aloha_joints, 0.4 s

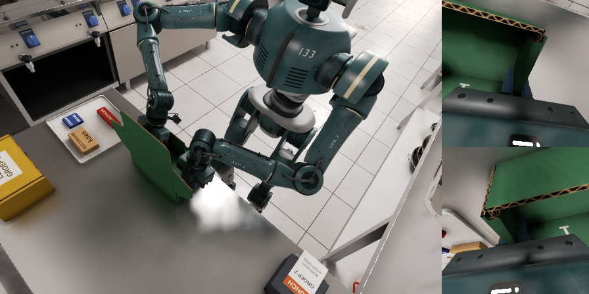R joints 82 47 -106 106 55 -60 70, 507 -203 27, 40 2 -92, -2 100 1, 9. L joints 55 9 -66 84 43 -96 63, 497 7 31, 20 1 -98, -3 100 1, 9. Torso joints 461. Base. Camera 798 281 806, -51 -33 -79, -67 73 13
[0.962, 0.164, -1.149, 1.461, 0.745, -1.678, 1.105, 0.08, 1.431, 0.823, -1.858, 1.843, 0.954, -1.042, 1.224, 0.08, 0.461, 0.000, 0.000, 0.000]

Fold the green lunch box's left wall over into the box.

[0.949, 0.175, -1.186, 1.504, 0.666, -1.653, 1.144, 0.05, 1.430, 0.823, -1.855, 1.845, 0.954, -1.038, 1.228, 0.00, 0.460, 0.000, 0.000, 0.000]
